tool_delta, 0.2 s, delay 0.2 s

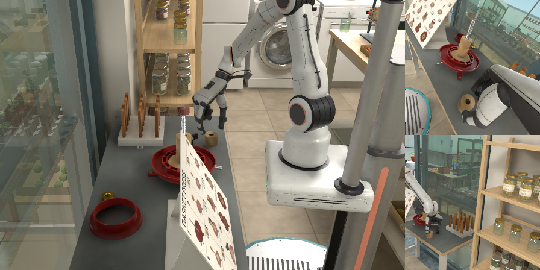R 56 796 1472, 9 98 -14, -84 0 -54, 41, tips 21 23 176, 21 110 178, 9 62 105, -14 58 94, -30 56 85. Base. Camera 870, 1 49 87, 100 -2 0

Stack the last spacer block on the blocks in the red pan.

R496502516500500500500t500500500i500499500m500500500r500500500l500500500 B500500500
